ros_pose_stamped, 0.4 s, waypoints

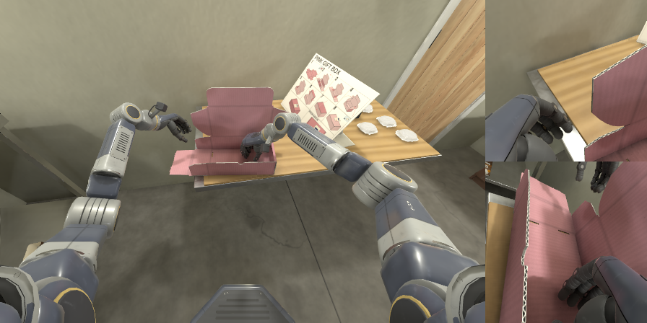R 626 -34 804, 0 0 -100, 48 88 0, 25, tips 15 27 124, 21 67 125, 4 67 126, -13 67 122, -27 69 109. L 696 235 869, 0 -51 -86, -100 3 -2, 44, tips 15 -17 125, 21 -76 125, 4 -77 125, -12 -77 121, -27 -79 109. Base. Head 0 49. Camera 114 1 1366, 66 0 -75, 0 -100 0
right_pose: {position: {x: 0.6260, y: -0.0342, z: 0.8043}, orientation: {x: 0.250, y: 0.968, z: 0.002, w: 0.001}}
right_gripper: {position: 0.0247}
right_thumb: {thumb_x: 0.0147, thumb_y: 0.0272, thumb_z: 0.1241}
right_index: {index_x: 0.0208, index_y: 0.0670, index_z: 0.1254}
right_middle: {middle_x: 0.0040, middle_y: 0.0668, middle_z: 0.1256}
right_ring: {ring_x: -0.0126, ring_y: 0.0672, ring_z: 0.1219}
right_little: {little_x: -0.0272, little_y: 0.0695, little_z: 0.1094}
left_pose: {position: {x: 0.6958, y: 0.2350, z: 0.8688}, orientation: {x: 0.670, y: -0.693, z: 0.191, w: 0.183}}
left_gripper: {position: 0.0441}
left_thumb: {thumb_x: 0.0146, thumb_y: -0.0171, thumb_z: 0.1245}
left_index: {index_x: 0.0213, index_y: -0.0759, index_z: 0.1253}
left_middle: {middle_x: 0.0035, middle_y: -0.0765, middle_z: 0.1255}
left_ring: {ring_x: -0.0125, ring_y: -0.0765, ring_z: 0.1213}
left_little: {little_x: -0.0272, little_y: -0.0788, little_z: 0.1094}
base: {forward: 0.0000, left: 0.0000, turn_left: 0.000}
head: {pan: -0.001, tilt: 0.852}

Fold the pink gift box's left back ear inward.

right_pose: {position: {x: 0.6258, y: -0.0343, z: 0.8044}, orientation: {x: 0.250, y: 0.968, z: 0.002, w: 0.001}}
right_gripper: {position: 0.0244}
right_thumb: {thumb_x: 0.0148, thumb_y: 0.0270, thumb_z: 0.1242}
right_index: {index_x: 0.0208, index_y: 0.0672, index_z: 0.1247}
right_middle: {middle_x: 0.0040, middle_y: 0.0661, middle_z: 0.1250}
right_ring: {ring_x: -0.0126, ring_y: 0.0672, ring_z: 0.1220}
right_little: {little_x: -0.0272, little_y: 0.0693, little_z: 0.1094}
left_pose: {position: {x: 0.6951, y: 0.2154, z: 0.8518}, orientation: {x: 0.688, y: -0.678, z: 0.186, w: 0.183}}
left_gripper: {position: 0.0454}
left_thumb: {thumb_x: 0.0147, thumb_y: -0.0163, thumb_z: 0.1245}
left_index: {index_x: 0.0213, index_y: -0.0765, index_z: 0.1253}
left_middle: {middle_x: 0.0036, middle_y: -0.0770, middle_z: 0.1255}
left_ring: {ring_x: -0.0124, ring_y: -0.0770, ring_z: 0.1213}
left_little: {little_x: -0.0272, little_y: -0.0793, little_z: 0.1094}
